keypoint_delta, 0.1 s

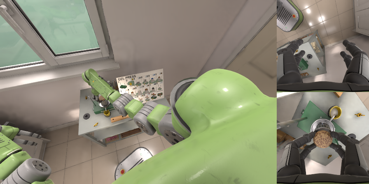R -304 697 453, 0 100 0, -55 0 -83, 39, tips 19 -27 146, 18 27 146, -18 27 146, -18 -27 146. L -615 590 112, 0 100 0, -99 0 10, 107, tips 18 62 147, 18 -61 147, -18 -62 147, -18 62 146. Base. Camera 848, 0 81 59, 100 0 0

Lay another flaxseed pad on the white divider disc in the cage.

R501503500491499488507499512t500508498i500490497m500490497r501511497 L500500500496501500505500499t500501500i500500500m500500500r500500500
